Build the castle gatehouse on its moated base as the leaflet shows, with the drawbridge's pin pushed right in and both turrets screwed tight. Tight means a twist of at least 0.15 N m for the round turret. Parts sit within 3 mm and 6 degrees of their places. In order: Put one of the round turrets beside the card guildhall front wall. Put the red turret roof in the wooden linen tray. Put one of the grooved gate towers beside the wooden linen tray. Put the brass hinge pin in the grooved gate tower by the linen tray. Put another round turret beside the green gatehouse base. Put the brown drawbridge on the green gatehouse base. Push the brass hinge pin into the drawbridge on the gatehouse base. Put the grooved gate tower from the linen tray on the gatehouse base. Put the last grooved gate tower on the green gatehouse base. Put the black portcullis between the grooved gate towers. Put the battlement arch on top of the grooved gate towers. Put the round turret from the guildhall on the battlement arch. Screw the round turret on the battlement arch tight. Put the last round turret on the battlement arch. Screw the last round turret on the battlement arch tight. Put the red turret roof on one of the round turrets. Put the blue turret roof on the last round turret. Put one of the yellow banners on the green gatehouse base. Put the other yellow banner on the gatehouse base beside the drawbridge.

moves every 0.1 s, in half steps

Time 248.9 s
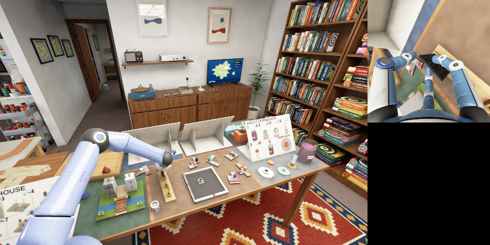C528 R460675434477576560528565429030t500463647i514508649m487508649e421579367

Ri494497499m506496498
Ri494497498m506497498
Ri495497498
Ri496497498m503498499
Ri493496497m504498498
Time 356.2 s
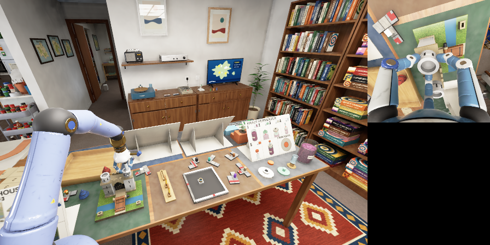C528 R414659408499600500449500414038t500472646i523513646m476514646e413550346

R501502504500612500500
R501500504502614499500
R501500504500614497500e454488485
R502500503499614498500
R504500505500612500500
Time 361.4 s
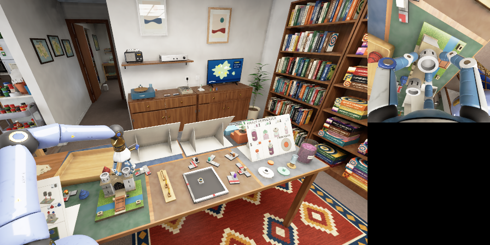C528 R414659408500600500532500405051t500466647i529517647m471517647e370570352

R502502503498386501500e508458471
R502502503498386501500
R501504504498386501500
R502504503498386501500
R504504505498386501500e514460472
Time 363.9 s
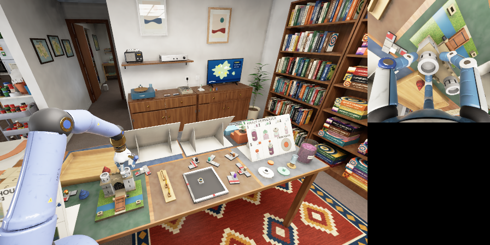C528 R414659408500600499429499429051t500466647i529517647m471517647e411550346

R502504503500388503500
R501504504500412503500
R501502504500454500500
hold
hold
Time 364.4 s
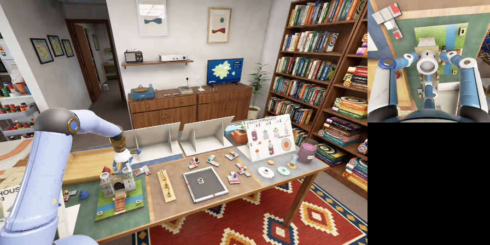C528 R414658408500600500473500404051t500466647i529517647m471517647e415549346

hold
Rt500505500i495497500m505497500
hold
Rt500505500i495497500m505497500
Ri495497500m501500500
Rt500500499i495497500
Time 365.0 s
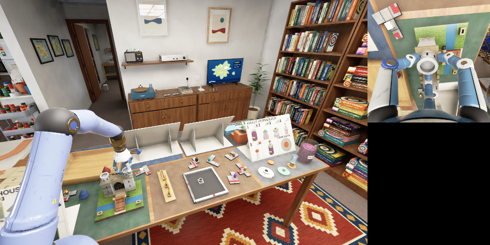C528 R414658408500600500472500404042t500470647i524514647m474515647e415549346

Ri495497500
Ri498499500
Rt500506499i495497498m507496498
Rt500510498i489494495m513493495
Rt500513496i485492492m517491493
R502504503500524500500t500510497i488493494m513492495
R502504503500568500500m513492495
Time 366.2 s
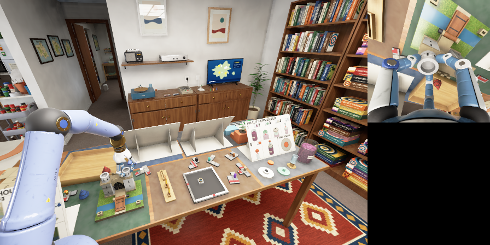C528 R413659408499600500401499485038t500473646i521513647m475516647e409550346

R504502505499614498500e454490485
R506502505500614500500
R506500505502614499500
R506500505500614497500t500509497i486492494m513488494
R506500505500614497500
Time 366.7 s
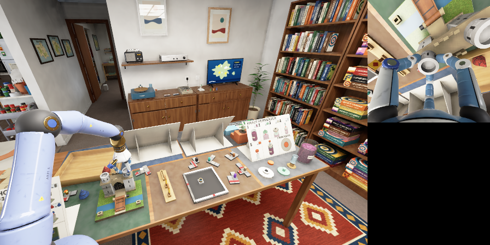C528 R413659408499600500436499577038t500473646i522513647m476517647e400551347

R508500504500614497500
R508500501502616499500e454494482
R507500502502614499500i484492493
R507500502500614497500
R506500501499614498500
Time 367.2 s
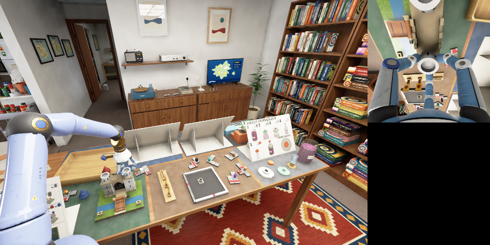C528 R414659409499600500533500594038t500473646i521513647m476516647e392554348

R504500502499614498500
R503498500499614498500
R501498502500614497500e448502481
R500498500502616499500
R498498501502616499500
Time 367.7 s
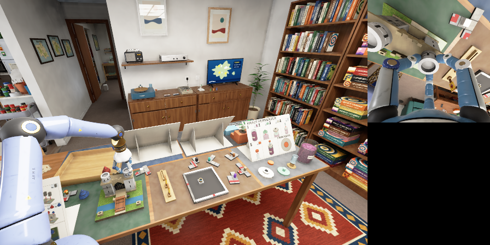C528 R414659409499600501598500519038t500474646i521513647m476516647e383558349

R498498501500614500500
R498498501500612500500e447512483
R498498501499614498500
R497498500499614498500
R497500500500614500500
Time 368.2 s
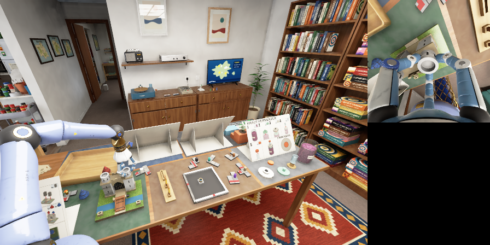C528 R414659409500600500568500426038t500472647i522512647m477515647e375565351

R498500501500614500500t500511496i483494493
R498498501500614500500
R497498502500614500500e452520483
R498498501500614500500
R498498501499614498500
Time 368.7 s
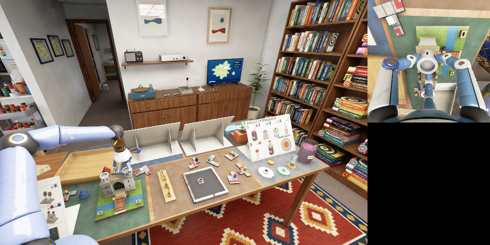C528 R414659408499600500471500404037t500472647i520512647m475514647e368572352

R500496503499590498500i485494493m513491494
R500496503500546500500
hold
hold
Rt500509497i490495496m511494496
Rt500503499i497498499m504498499
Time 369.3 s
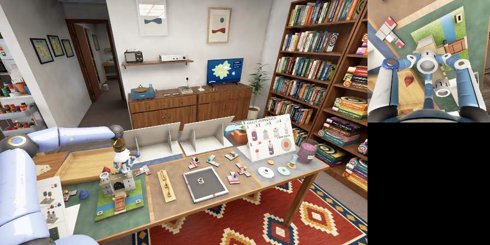C528 R414659408500600500444500417038t500472647i520512647m475514647e366575353

Rt500499500i501500500m499500500
Rt500499500i501501500m499500500
Rt500498500i501501500m498501500
Rt500498500i502501500
Rt500495499i506503499m496503499
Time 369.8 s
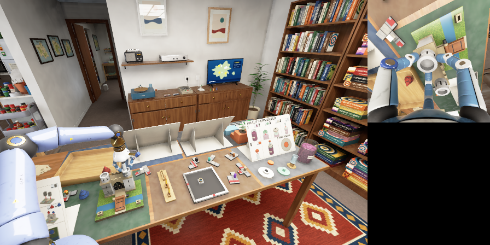C528 R414658408499600500444500417043t500468647i523514647m473515648e366575352

Ri507504499m497502499
Rt500498499
hold
Rt500501500
hold
R502504503500492500500m501500500
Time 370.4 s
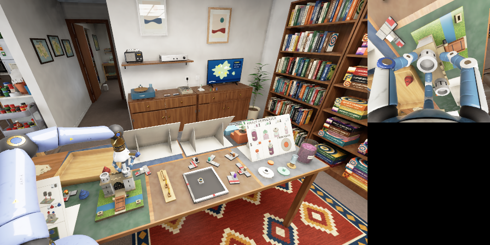C528 R414659408500600500444500417052t500466646i529517646m470517647e366575352

R504504505498454501500e488482477
R504504505498412501500
R504502505498390501500
R502502503500386500500
R501504504500386500500e503458470
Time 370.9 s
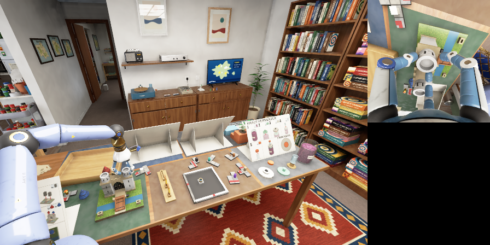C528 R414659408499600500513500401052t500466646i529517646m471517647e370569351

R501504504500386500500
R501504504498386501500
R502502503498386501500
R504502505500388500500e512462473
R502504506500386500500
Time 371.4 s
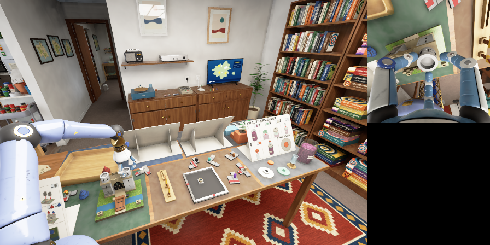C528 R414659408500600500592500460052t500466646i529517646m471517647e377562350

R501504504498386501500
R502502503498386501500
R504502505498386501500
R504504505498386501500e519468476
R502504506498388501500
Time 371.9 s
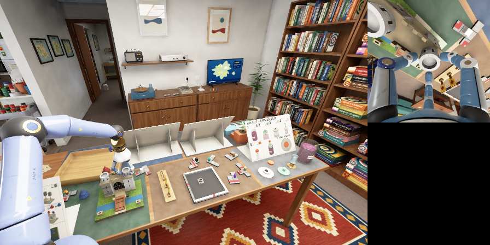C528 R414659408500600500581500558052t500466646i529517646m471517647e386556349

R501504504498386501500
R502504503498386501500
R502504503498394501500
R501502504498432501500i500499500
R501502504
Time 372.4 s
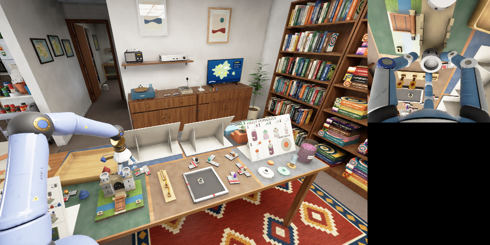C528 R414659408500600500504500600052t500466646i530518646m471517647e394553347

hold
hold
Rt500504500i496498500m504497500
R502504503500500500500
Rt500504500i499499500m504497500
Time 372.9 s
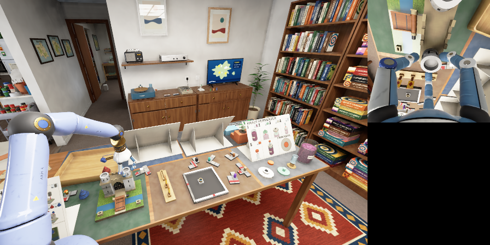C528 R414659408499600500503500600046t500469646i528517647m474515647e394553347

Rt500504500i501500500m504498500
Rt500504500m504498500
Rt500504500m504498500
Rt500504501m504498500
Rt500504501m501500500
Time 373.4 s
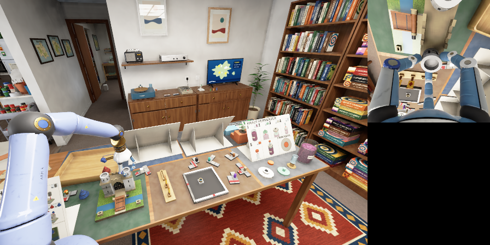C528 R414659408499600500503500600041t500475647i530517647m478513647e394553347

Rt500504500m500500499
Rt500502499i497498499m503498499
Rt500505498i492495498m509495497
Rt500507496i489493496m512493495
R501502504500522500500i489494497
R501502504500562500500t500507497m511494496e466494481
R501502504500590500500
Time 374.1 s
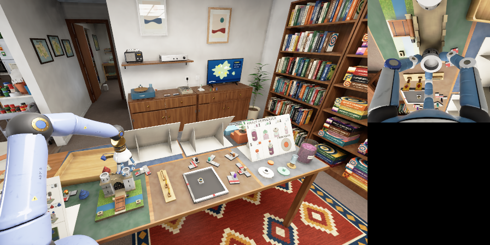C528 R414659408499600500531500595038t500476646i529516646m479512646e392554348

R501502504502600499500t500509497i488495496m511493495
R502502506502602499500i487495496m513493495
R502502506502604499500t500512496i485495495m514492494
R505502506500604500500
R505500506499602498500t500512495m514493494e452506486
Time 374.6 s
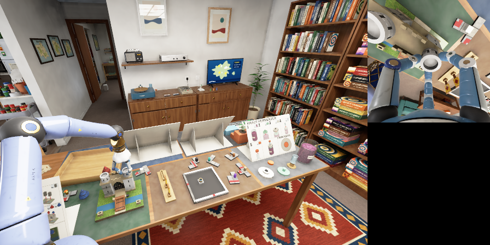C528 R413659408499600500594501533037t500475647i528514646m479511646e384557348

R506500508500602497500e449508486
R508500507500602497500e452508483
R509500506502602499500
R508500504500604497500
R508500504500604497500
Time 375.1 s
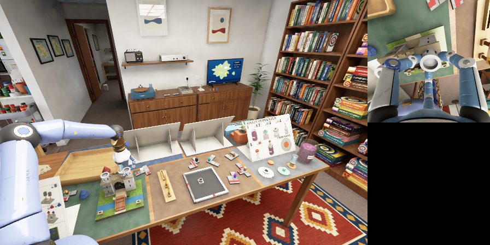C528 R413659408499600500583501445037t500475647i529513646m480511647e376563350

R507500502500604497500
R507500502500604497500
R507498502500604497500i484499495m511491494e455516484
R505498504502582499500i482501495m509488494
R504500502500542500500i480503495m508486494
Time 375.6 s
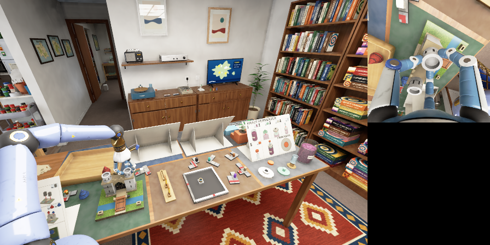C528 R414659409499600500518500402036t500478646i534510646m482513646e370569351

R503500500i477505494
hold
Rt500508497i476506494m509488494
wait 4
Rt500504499i488501498m504494498
Rt500499500i499500500m501500500
Ri501501500m499501500
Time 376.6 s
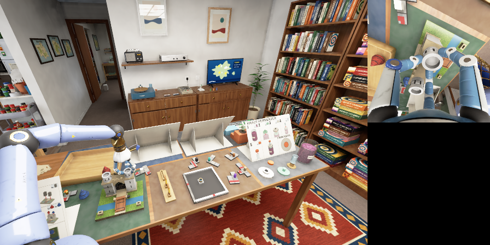C528 R414659408499600500516500401038t500477646i536509647m482512646e370570352

Rt500498500m498501500
Rt500498500i500503500m497501500
Rt500498500i501503500m497502500
Rt500488500i505507500m490505501
Rt500484500i510511499m485508500
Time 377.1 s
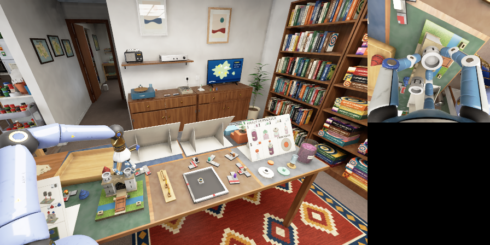C528 R414659408499600500516500401051t500469646i539514647m475515646e370569351

Rt500486500i506511499
Ri501507500
Rt500497500i496502500m496502500
Ri495499500
Ri495498500
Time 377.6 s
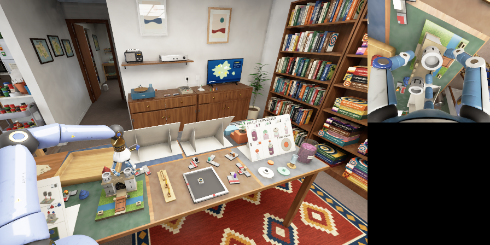C528 R414659408499600500516500401070t500458646i540522646m464521646e370570351

Ri496498500
Ri497499500
hold
R501492504
R501474504
R501460504
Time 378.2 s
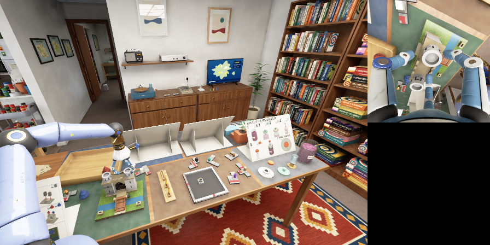C528 R414655408499600500516500401068t500458646i537521647m464521646e370568351

R502456503
R502466503
hold
R502500506
hold
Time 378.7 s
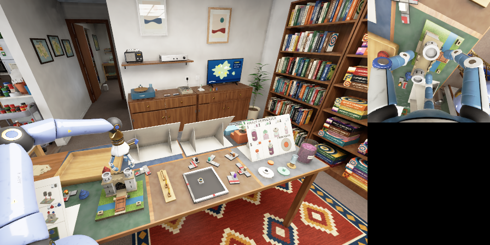C528 R414649408499600500516500401068t500458646i537521646m464521646e371565349

hold
hold
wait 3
R482496516500486500500t500497500i502501500m497501500
R460492530500468500500
R440494543499448498500e472496476
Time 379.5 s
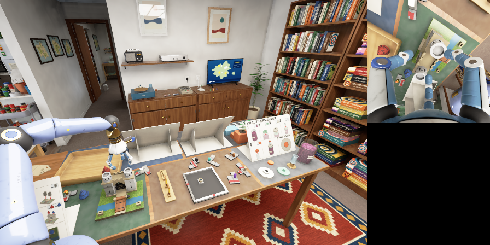C528 R408647412500600500531500405072t500456646i538522646m462522646e370565348

R429500551500434500500e473500480
R416502558500426500500m499501500
R409504562500424500500
R407504563500426500500
R408504564501426502500
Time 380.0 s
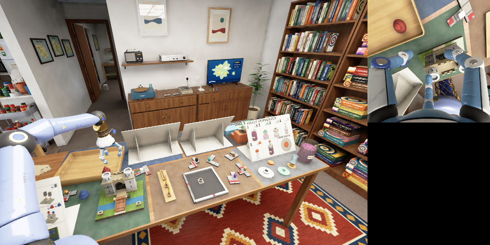C528 R385647425501600500583499444073t500456646i538522646m461522646e368570351

R408504564500424503500
R410508563501424502500
R421522557501426502500
R433538548501426502500
R452558536498426501500e486542511
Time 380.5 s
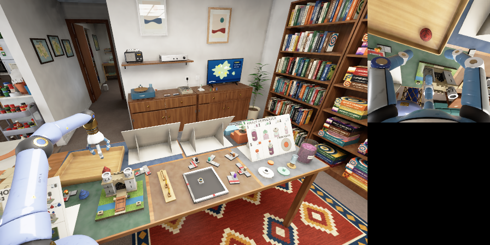C528 R364652438501600500600499509073t500456646i538522646m461523646e371581359

R468576527498426501500e481538504
R484596519500424503500e477530500
R496604511500426503500
R500592507500440500500
R502568506500456500500
